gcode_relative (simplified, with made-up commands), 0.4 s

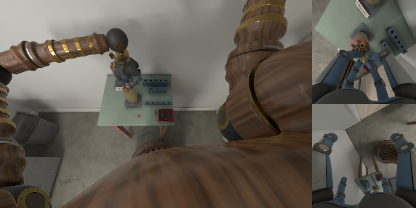R 108 -751 427, 0 0 -100, 0 100 0, 195, tips 0 -110 179, 109 0 179, 0 109 179, -109 0 179. L 530 -41 239, 0 0 -100, 94 -33 0, 20, tips 0 20 179, 20 0 179, 0 -20 179, -20 0 179. Base. Camera 94 -26 824, 39 -16 -91, -37 -93 0

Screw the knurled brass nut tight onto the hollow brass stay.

T2 G91 G1 X-0.3 Y-0.1 Z0.4 A-0.1 B0.2 C-41.3 S5.8
